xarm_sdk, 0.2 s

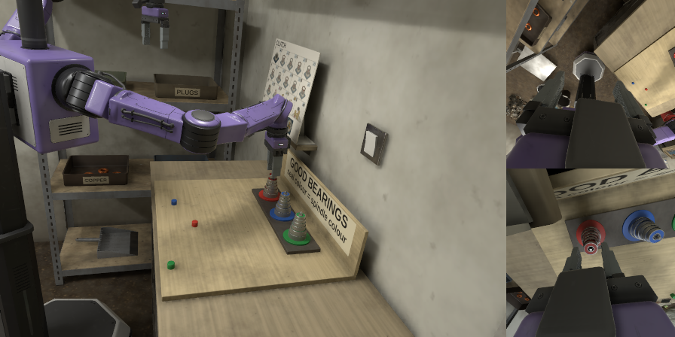R 547 -509 988, 5 -4 -100, -59 -81 0, 40. L 492 50 1316, 0 0 -100, 0 -100 0, 94. Base. Camera -412 -1122 1481, 74 54 -40, 62 -78 11
right.set_servo_cartesian([547.2, -508.6, 988.4, -180.0, -3.5, -35.9])
right.set_gripper_position(360)
left.set_servo_cartesian([492.2, 50.3, 1316.3, -180.0, -0.1, 0.0])
left.set_gripper_position(850)
base.move(0.0, 0.0, 0.0)

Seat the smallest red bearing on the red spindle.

right.set_servo_cartesian([547.7, -509.2, 986.3, -180.1, 0.0, -35.9])
left.set_servo_cartesian([492.0, 50.5, 1316.5, -180.0, 0.0, 0.0])
